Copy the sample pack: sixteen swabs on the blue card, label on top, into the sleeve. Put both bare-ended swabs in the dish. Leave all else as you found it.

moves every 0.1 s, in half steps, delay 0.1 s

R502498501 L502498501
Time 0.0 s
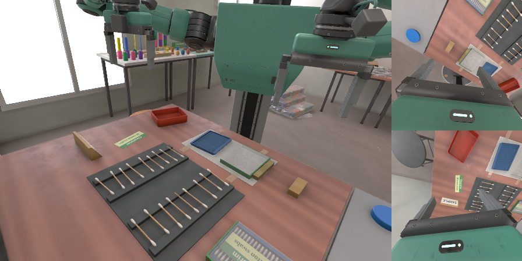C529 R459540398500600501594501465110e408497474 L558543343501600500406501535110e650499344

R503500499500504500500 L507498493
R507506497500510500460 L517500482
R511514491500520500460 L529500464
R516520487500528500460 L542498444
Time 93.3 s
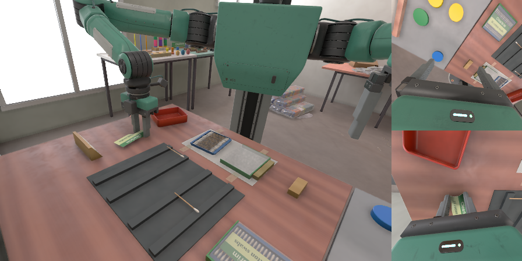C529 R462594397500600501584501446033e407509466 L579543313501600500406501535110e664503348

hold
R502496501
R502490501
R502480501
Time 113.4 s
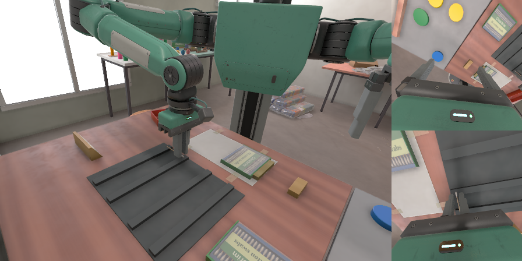C529 R496590366500600501430501428013e426509422 L579543313501600500406501535110e664502348

R499502502
hold
hold
R501498503500502500497
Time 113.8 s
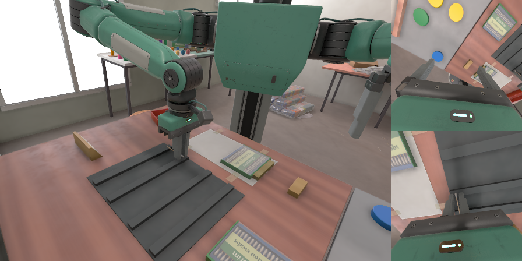C529 R496591366500600501430500428013e426510422 L579543313501600500406501535110e664502348

hold
R501498503500500500497
hold
hold
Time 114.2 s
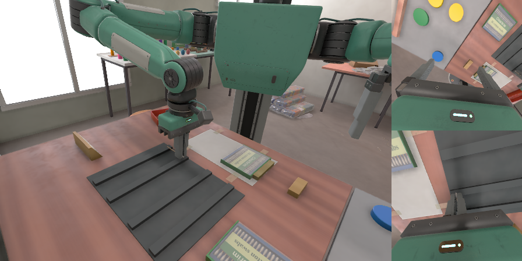C529 R496591366500600501430500429004e426510422 L579543313501600500406501535110e664502348

hold
R499496502
R499482502500498500500
R500468507501494498500
R498456528504486498500
R496450550508478496500
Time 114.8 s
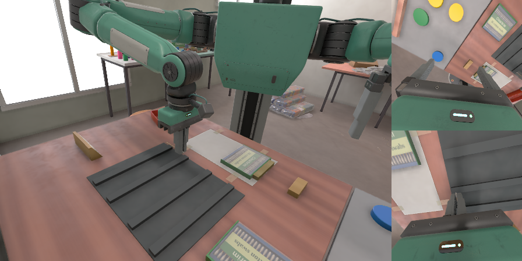C529 R495587367501600502432502426004e425508423 L579543313501600500406501535110e664502348

R491460571511474495500e476484540
R489476586511474495500e470490550
R490486592509476494500e470498552
R491492594509478494500
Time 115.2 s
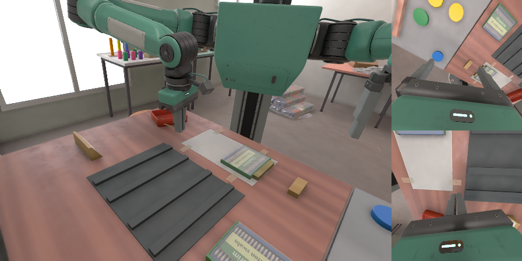C529 R494579383504600509448509415004e420505432 L579543313501600500406501535110e664502348

R491498594509482497500
R489502593508484498500
R489504593507484497500
R490506592508486496500e479506558
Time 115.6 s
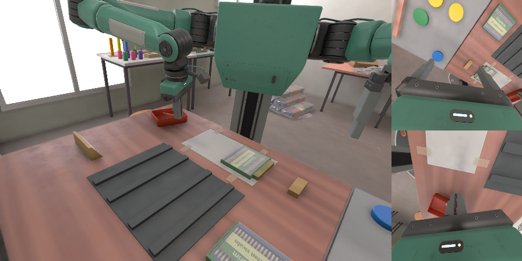C529 R491579404505599515461516409004e413506445 L579543313501600500406501535110e664502348

R491510590507486497500
R492512581504488498500
R495514562504492498500
R496514538
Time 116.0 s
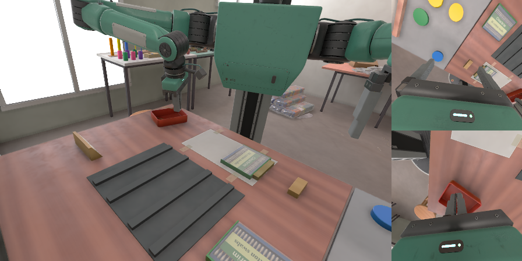C529 R489581422506598519470520407004e409509458 L579543313501600500406501535110e664503348

R498508518503498499500
R501502506
hold
hold
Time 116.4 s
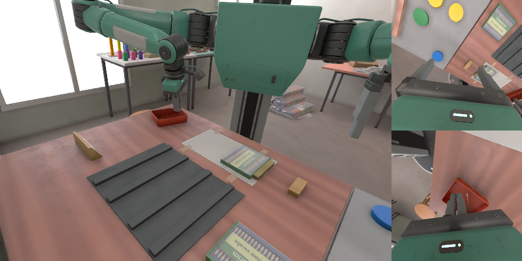C529 R489583425506598521472522406004e408511462 L579543313501600500406501535110e664503348

R501522503
R501542503
R502538501
R500524500
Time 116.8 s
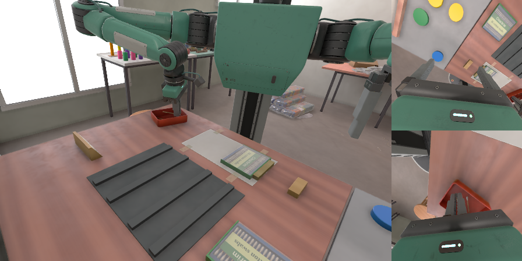C529 R489589426506598521472522407004e408513461 L579543313501600500406501535110e664503348

R502512501
R502502501497498501505
hold
R501498503500500500500
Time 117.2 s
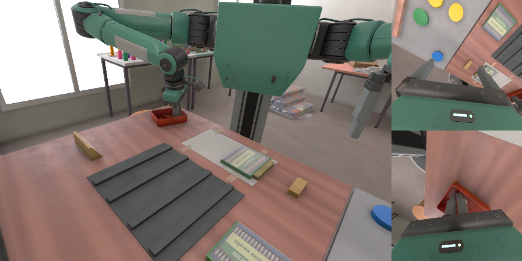C529 R489591426506598520472521406009e408515460 L579543313501600500406501535110e664503348

hold
R502496501
R502480501
R502460501e499476504
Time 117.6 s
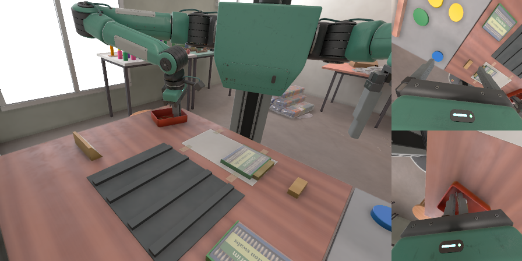C529 R489590426506598521472521406009e408515460 L579543313501600500406501535110e664503348

R501444503e502468508
R499432502500500500540e501468513
R500426500500500500540e502466511
R502424501500500500538
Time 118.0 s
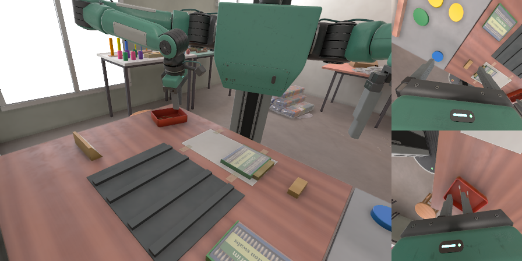C529 R489577425506598520472521406032e408509462 L579543313501600500406501535110e664503348

R501426503
R501432503
R501448503
R502464501
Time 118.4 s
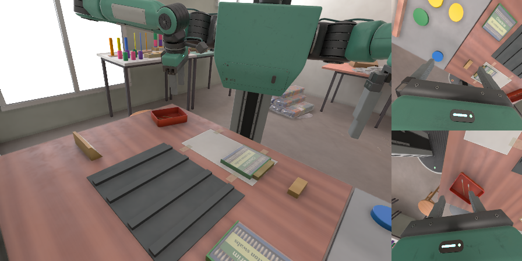C529 R489562425506598520472521406060e408502465 L579543313501600500406501535110e664503348

R500482500
R500494500
hold
hold
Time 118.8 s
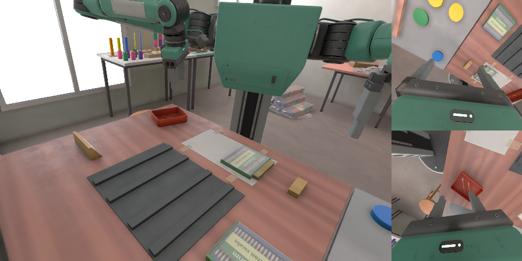C529 R489559425506598520472521406060e409500466 L579543313501600500406501535110e664503348

hold
hold
hold
hold
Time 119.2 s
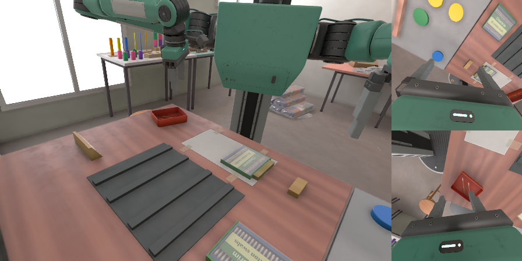C529 R489559425506598520472521406060e409500466 L579543313501600500406501535110e664503348

hold
hold
hold
hold
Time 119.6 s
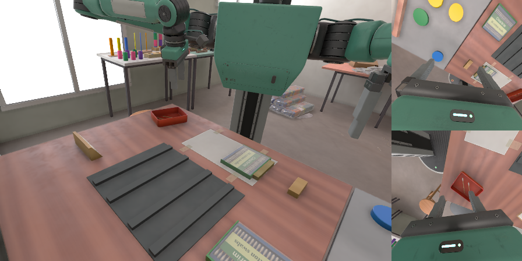C529 R489559425506598520472521406060e409500466 L579543313501600500406501535110e664503348

done
